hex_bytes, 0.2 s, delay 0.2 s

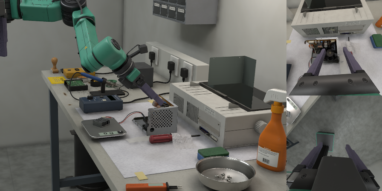R -371 221 1067, 0 100 0, -41 0 -91, 80. L 51 405 1345, 65 71 28, 39 0 -92, 60. Camera 1327, 1 28 96, 100 -3 0

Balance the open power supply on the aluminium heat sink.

80080080080080080000078480892780080A7FB408
